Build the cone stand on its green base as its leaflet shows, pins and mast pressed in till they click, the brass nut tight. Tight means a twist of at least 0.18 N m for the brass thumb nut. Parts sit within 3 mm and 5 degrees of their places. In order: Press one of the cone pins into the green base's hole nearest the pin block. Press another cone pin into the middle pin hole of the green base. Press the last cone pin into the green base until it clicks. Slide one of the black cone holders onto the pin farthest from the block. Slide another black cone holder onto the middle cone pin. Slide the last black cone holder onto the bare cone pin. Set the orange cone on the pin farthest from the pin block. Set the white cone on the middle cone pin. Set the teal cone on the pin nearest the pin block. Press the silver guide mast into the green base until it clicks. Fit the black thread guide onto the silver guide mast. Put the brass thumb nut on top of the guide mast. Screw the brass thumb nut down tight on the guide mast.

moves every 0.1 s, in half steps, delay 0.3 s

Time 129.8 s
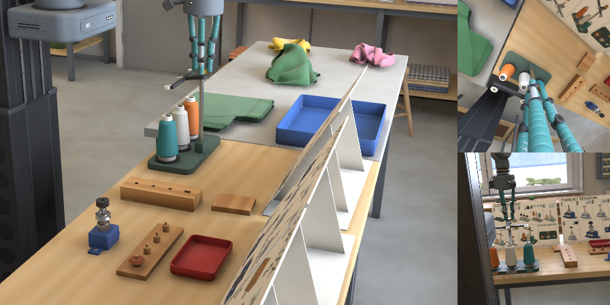C522 R487607662499600500584501445025e455498696

R499500498500500500500
hold
hold
hold
hold
hold
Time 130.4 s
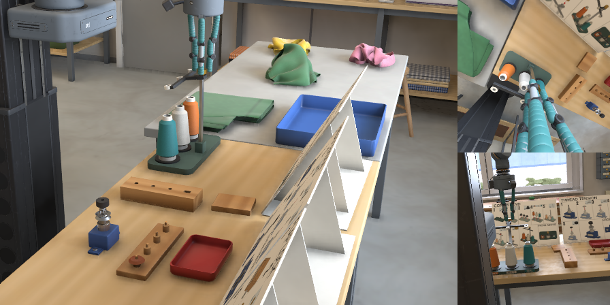C522 R487607662499600500584501445025e454498696

R499500498500542500507
R499500498498584501500
R497500497498602501500
R497500497498604501500
R497500497498606501500
R497500497497604500500
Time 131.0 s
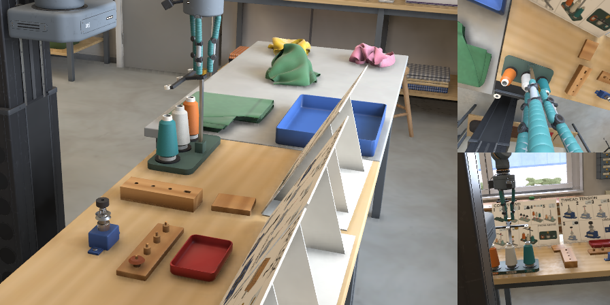C522 R487607662499600500564501423026e455498696

R497500497497604500500
R497500497498606501500
R497500497498606501500
R497500497498604501500
R496500498498606501500e498512510
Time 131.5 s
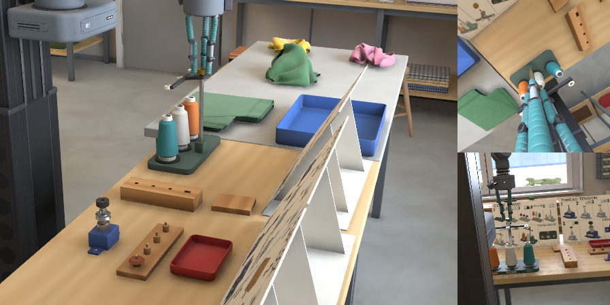C522 R487607662499600500474500403026e454499697

R496500498498606501500
R496500498497604500500
R496500498498604501500
R496500498498606501500
R496500498498604501500
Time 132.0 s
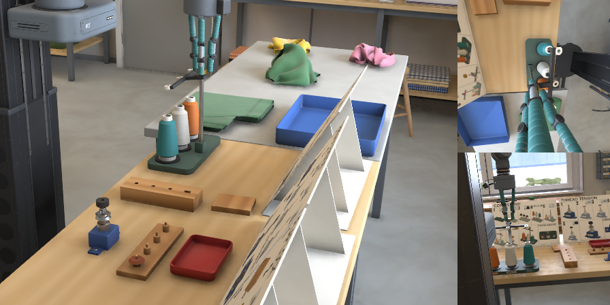C522 R487607662499600500406499467026e454502699

R496500498498604501500
R496500498498596501500
R497500500498562501500
hold
hold
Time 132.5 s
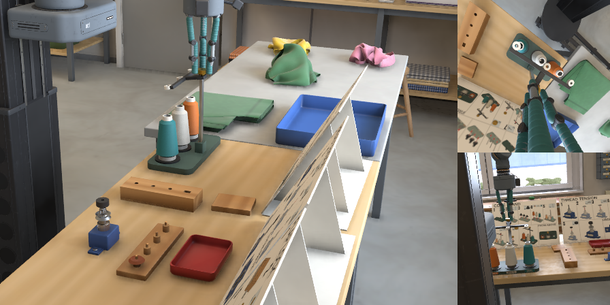C522 R487607662500600500425500566026e454503700

hold
R497500500501456502510
R497500500501412502509
R497500500500394500500
R500500500500394500500
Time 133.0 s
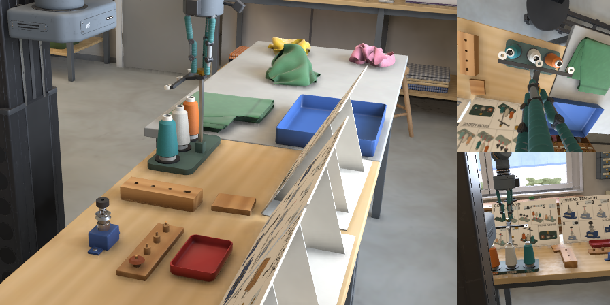C522 R487607662500600500435500576026e454503700

R501500502500394500500e501500502
R500500500500394500500
R500500500500394500500
R500500500501394502500
R502500499501394502500
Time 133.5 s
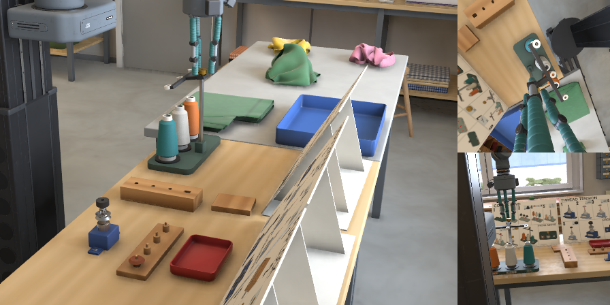C522 R487607662499600499401499489035e454502699

R500500500503394500500
R498500501502394499500
R500500500502394499500
R500500500500394500500
R502500499501394502500
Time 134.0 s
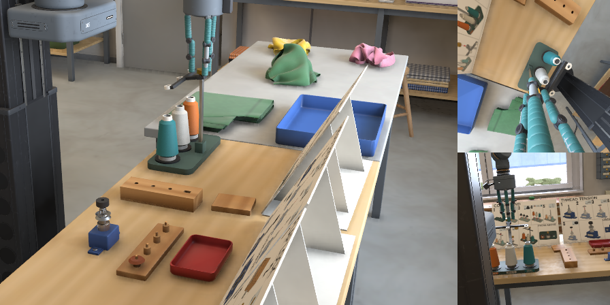C522 R487607662499600500454499411035e454500698

R500500500501394502500
R500500500502394499500
R498500501502394499500
R500500500500396500500e500500497
R500500500501396502500
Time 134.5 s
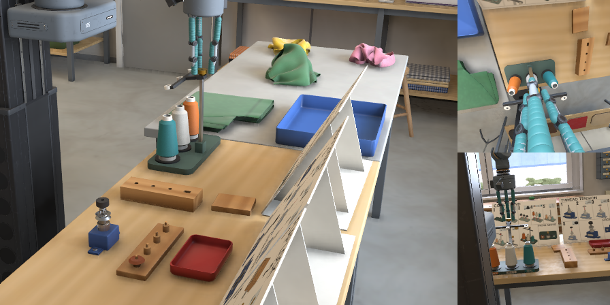C522 R487608662499600499549500413035e455498696

R500500500501394502500
R499500498500394500500
R500500500500408500489
R500500500500484500500
R500500500500566500500
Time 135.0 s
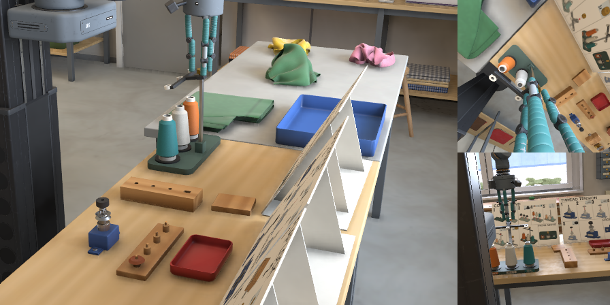C522 R487608662499600500600501492035e454497694

R501500502500606500500
R499500498500614500500
R499500498499612498500
R499500498497612500500e500510513
R499500498498612501497
